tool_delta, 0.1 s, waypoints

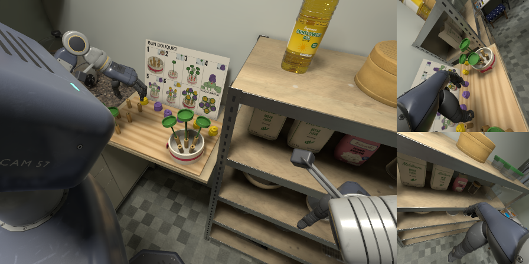R 274 413 179, -3 99 17, 86 -7 51, 96, tips 15 -12 123, 21 106 124, 4 106 125, -13 107 122, -28 104 102. L -237 473 628, 1 99 17, -100 1 -1, 66, tips 15 -7 124, 24 -87 126, 6 -87 126, -10 -40 66, -22 -39 59. Base. Camera 699, 2 72 69, 100 -3 0

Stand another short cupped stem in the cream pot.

R500501501500500500500t500500500 L490553514496500476501t500500500i500500500m500500500r500500500l500500500 B500500500
